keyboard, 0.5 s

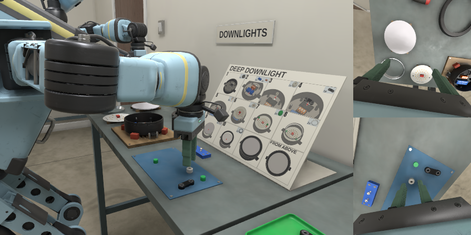R 36 289 614, 0 100 -1, -36 -1 -93, 30. L -182 147 1241, 0 100 0, 40 0 -92, 110. Base. Camera 335, 0 28 96, 100 -1 0

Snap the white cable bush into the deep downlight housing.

R> d1 f7
